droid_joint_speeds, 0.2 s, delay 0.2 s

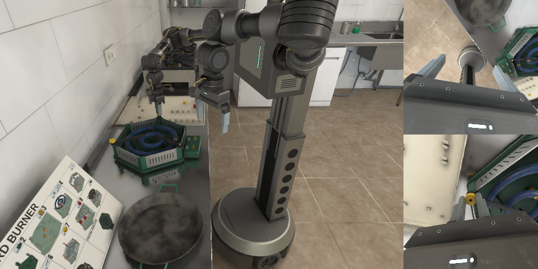R joints 81 38 -102 91 -73 -8 130, 526 -295 123, 0 0 -100, -23 97 0, 25. L joints 132 48 -120 128 -75 23 -172, 417 323 384, 0 0 -100, 38 -93 0, 110. Torso joints 874. Base. Camera 643 986 790, -23 -81 -54, -96 28 -1

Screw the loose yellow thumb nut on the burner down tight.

[0.00, 0.00, 0.00, 0.00, 0.00, 0.00, 0.00, 0.67, 0.00, 0.00, 0.00, 0.00, 0.00, 0.00, 0.00, 0.00, 0.000, 0.000, 0.000, 0.00]
